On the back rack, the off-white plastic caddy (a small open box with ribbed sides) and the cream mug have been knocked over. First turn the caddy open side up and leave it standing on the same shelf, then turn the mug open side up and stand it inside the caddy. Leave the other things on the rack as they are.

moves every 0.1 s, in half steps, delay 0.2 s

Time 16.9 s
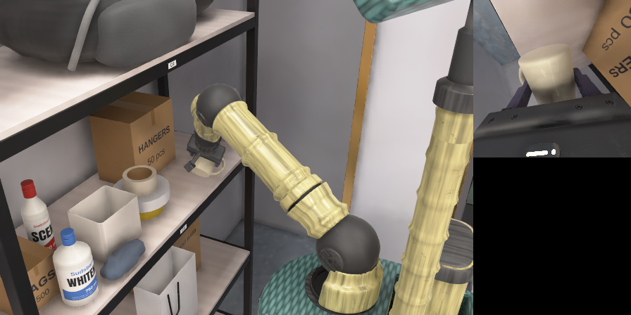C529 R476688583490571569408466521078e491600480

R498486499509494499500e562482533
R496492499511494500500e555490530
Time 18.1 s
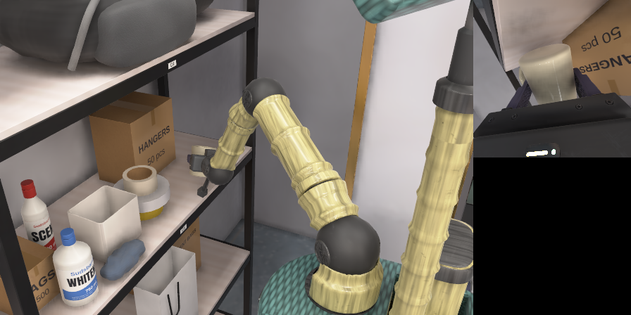C529 R473688583470529591405478476078e517602498

R492510499534480496500
R492512499533480498500
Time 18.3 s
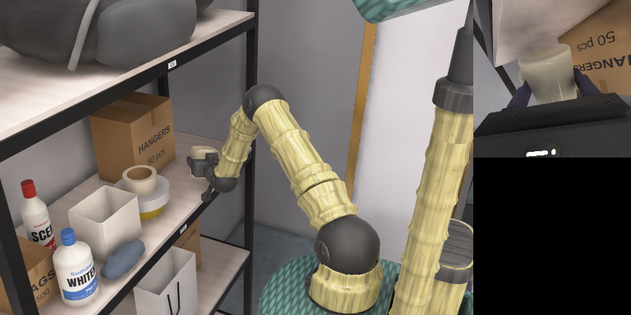C529 R472688583464520591407483467078e517607500

R489514500531480497500
R491516501531482497500
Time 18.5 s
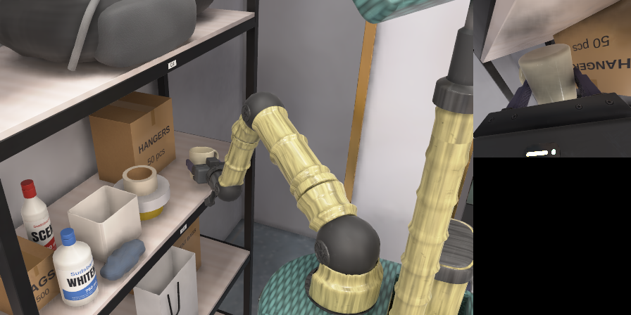C529 R471690583457509590410489458078e517613502

R493510497522488498500
hold
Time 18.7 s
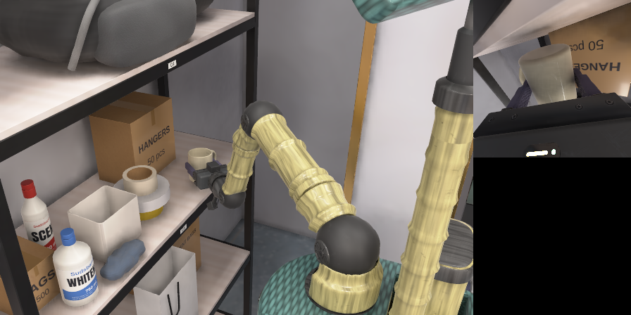C529 R471691583452501588412494453078e516619504

R501496498
R503498499500500500500
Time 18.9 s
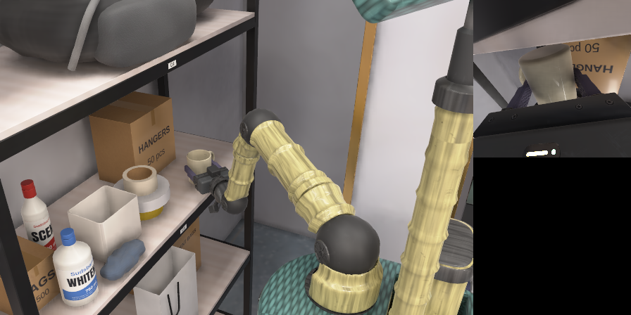C529 R470693583448494585415500448078e516625505

hold
hold
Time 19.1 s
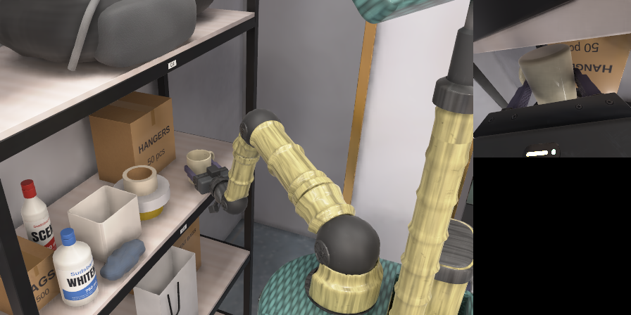C529 R470692582448494585415500448078e516625505

R499506502
R499514502499500497500e506516507
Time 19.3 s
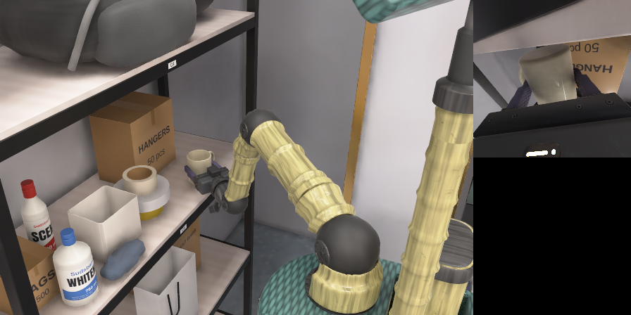C529 R470693583448494585415500448078e516625505

R499516502e507512505
R502512501e501512503
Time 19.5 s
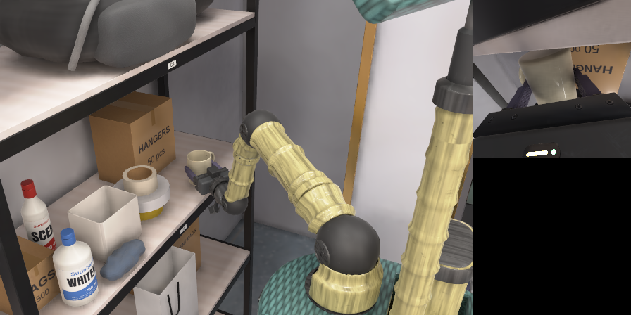C529 R470694583448494585415500448078e516625505

R501508498
R501502498500500500518
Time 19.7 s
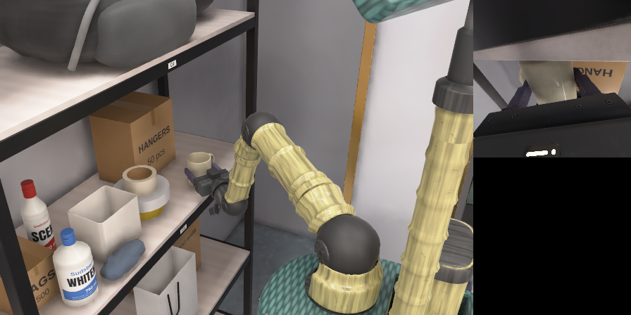C529 R470696583448495585415500448078e517627506

hold
hold
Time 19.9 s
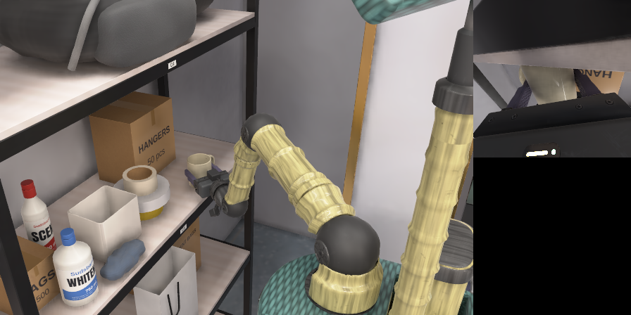C529 R470697583448495585415500448078e516628506

hold
hold
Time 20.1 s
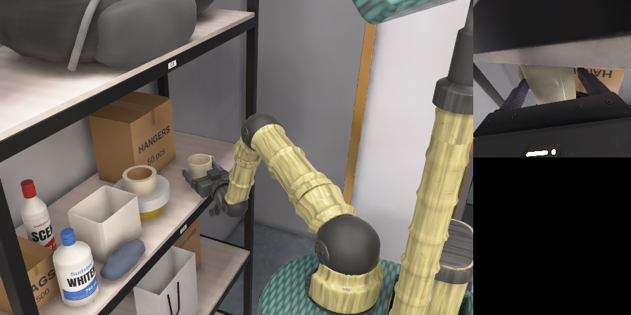C529 R470696583448495585415500448096e516628506

hold
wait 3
R501500498
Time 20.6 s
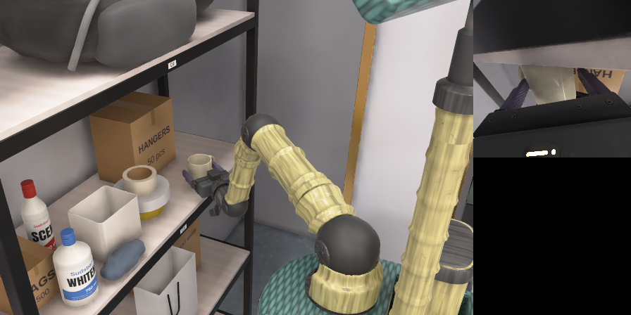C529 R470697583448495585415500448096e516628506

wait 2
R501492498486504492500
R500486496472506485500
R501482492466508482500
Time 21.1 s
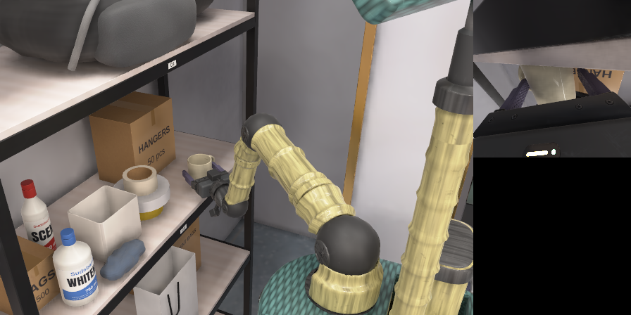C529 R470697583448495585415500448096e516628506

R505488493466510482500
R503492499466510482500
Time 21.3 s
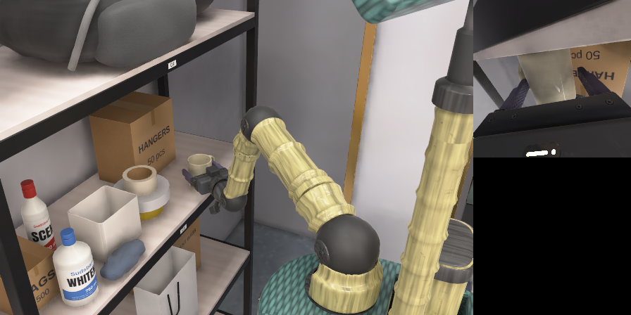C529 R470696583449503586414500449096e516620504

R501492503466512482500
R502492501466512482500
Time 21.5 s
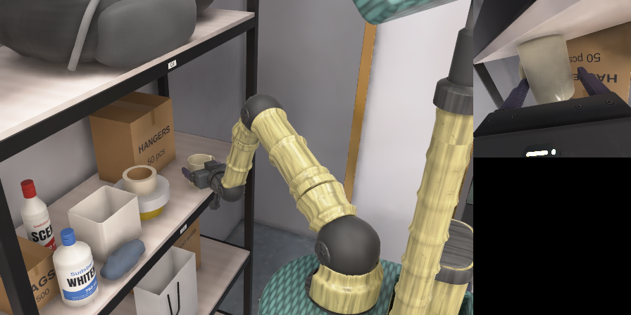C529 R470694582452517586412499452096e516612502

R500492500466510482500
R500494500464506482500
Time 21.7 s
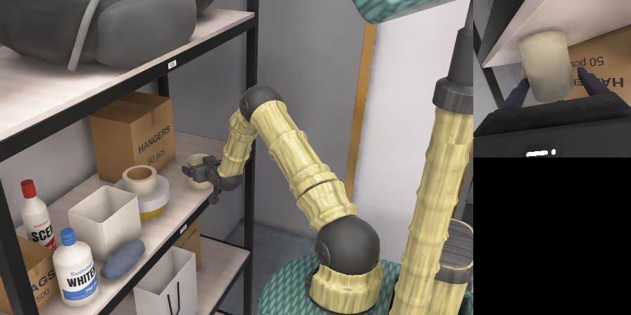C529 R470693582459534584410499456096e515606499

R500496500464504483500
R500498500464504483500
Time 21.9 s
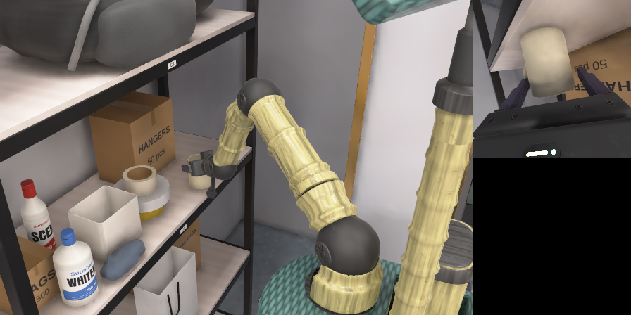C529 R470693582463544582409499459096e513601496

R498498499464502483500
R496500499464498483500
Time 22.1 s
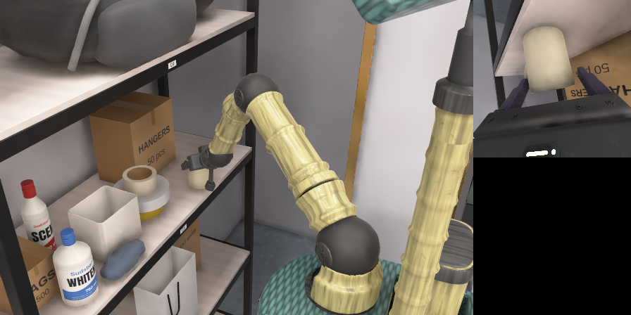C529 R470692582468556576408500461096e512598493

R501500498464496483500
R501502498464498483500
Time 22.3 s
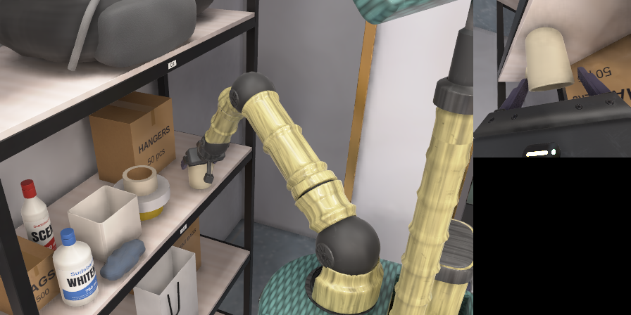C529 R470692582473571565407500462096e509597491

R501500498465498484500
R500502496475498488500
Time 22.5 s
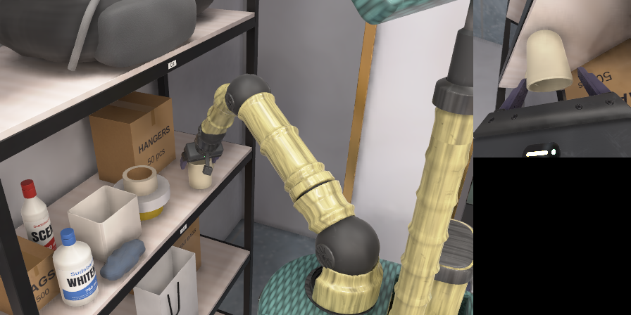C529 R470692582476578558408500461096e507599491

R501502496485498494500
hold
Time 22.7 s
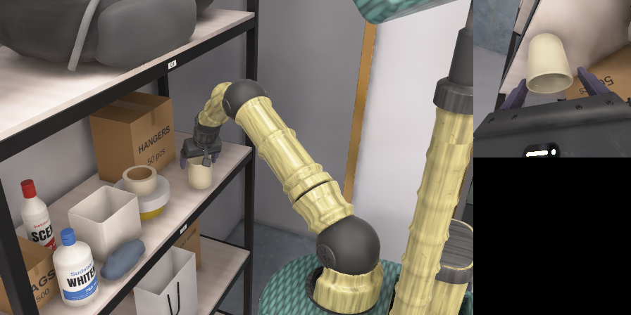C529 R470692582481588544408500460096e505602492

R503500499498500499500
hold
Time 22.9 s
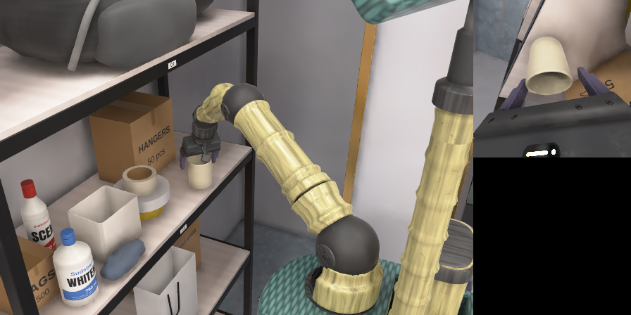C529 R470692581483591538408500460096e505604493

R500500500500500500460
R499500502500500500460
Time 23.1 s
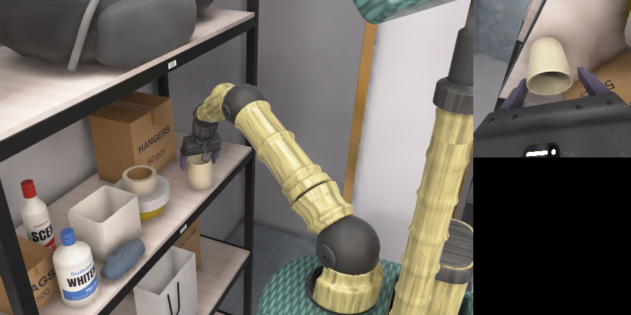C529 R471692581483591537408500460096e505605493

R500500500500500500460
R498502499500500500460
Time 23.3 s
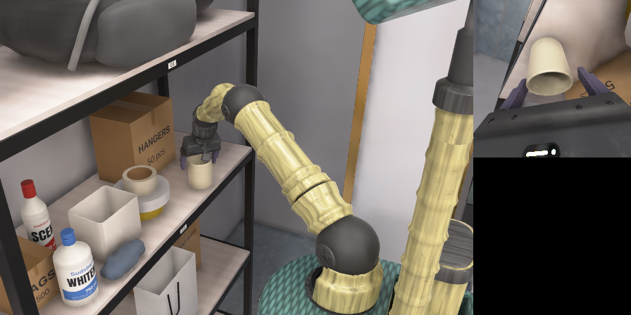C529 R470692581483591537408500460095e505605493

R498502499500500500490
R498502499500500500490
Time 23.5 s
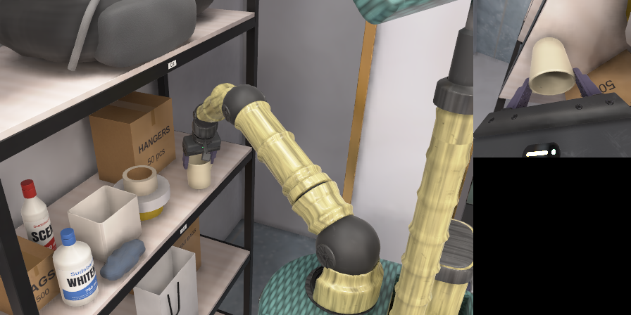C529 R471692581483591537408500460079e505605493

R498502499500500500490
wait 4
R499466497503492503500
R500432496506484507500
R501410492509478510500
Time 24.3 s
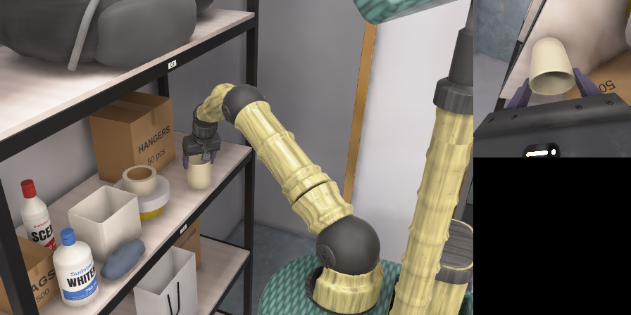C529 R471692581483591537408500460079e505605493

R501414481509476510500
R496420473511472511500
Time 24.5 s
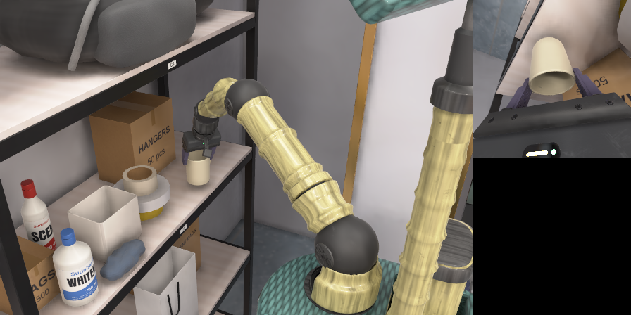C529 R470686581479590538411499454079e508600492

R490426466510470513500
R488430461510470513500
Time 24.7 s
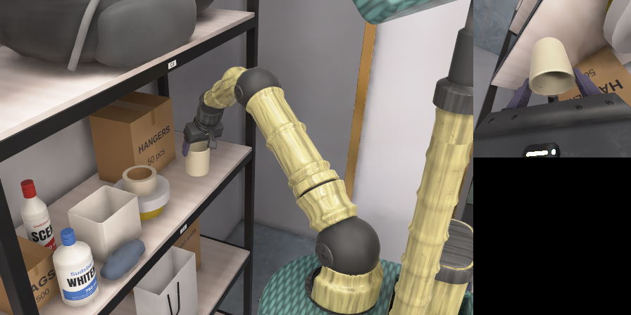C529 R470677579472588539416497446079e514592491

R485432456510472513500
R476444447511474511500
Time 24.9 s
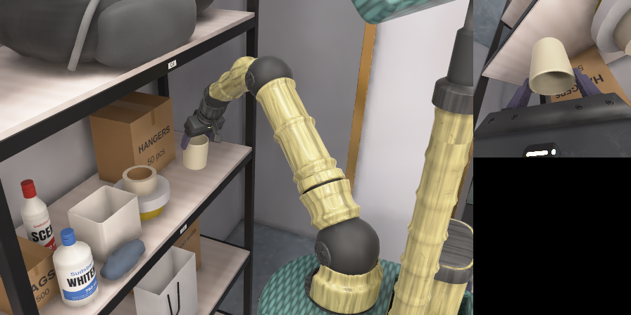C529 R469671577466586539421497439079e520586489

R468454440509476510500
R458466432507480509500
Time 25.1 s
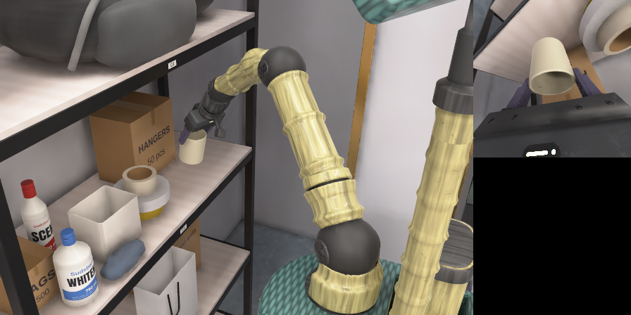C529 R467662571456581538430496429079e526580487

R451474423505482509500
R443482415506484507500
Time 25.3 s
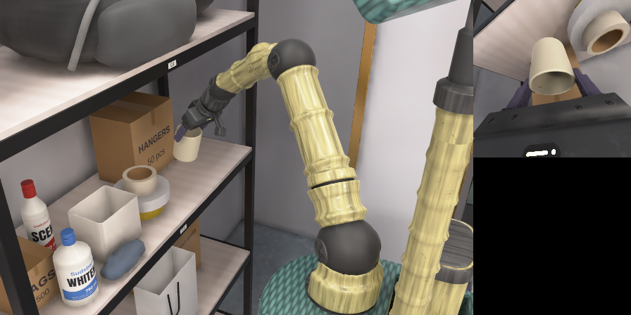C529 R463657564450578537437496423079e530576484

R438486411506484507500
R437490409504486506500
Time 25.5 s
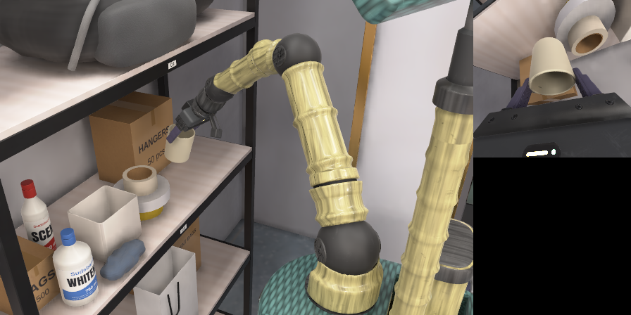C529 R459655559446576536441496419079e532573481

R438490411504486506500
R438490411506486507500
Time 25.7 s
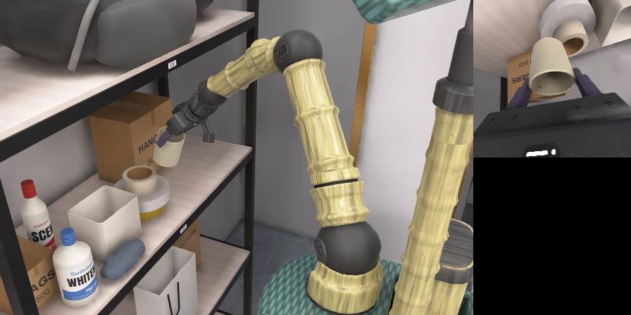C529 R451653547441574534447497415079e532570478

R439490409506484507500
R439492409504484506500
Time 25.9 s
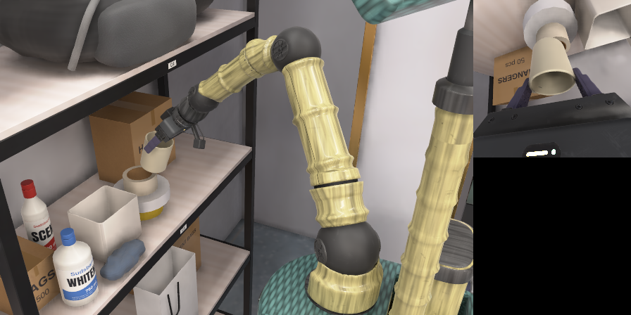C529 R445652540439572532451497413079e530569476

R440492412504486506500
R440496418503490503500
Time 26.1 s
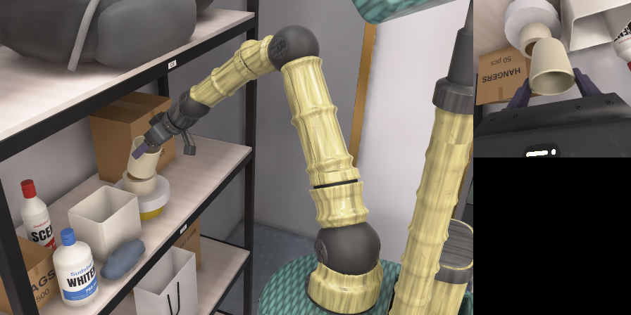C529 R437651528435570530457499410079e529568474

R440502423503494503500
R442508428
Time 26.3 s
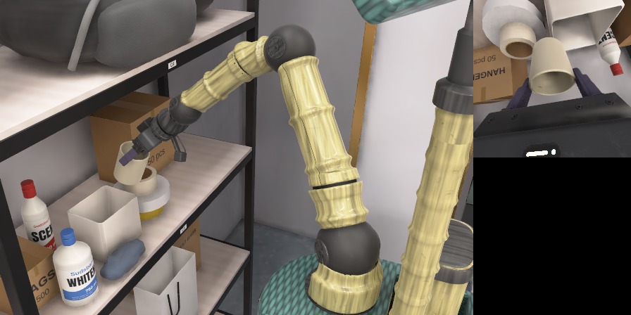C529 R430651519432568528462499408079e526567472

R449512439
R469506464
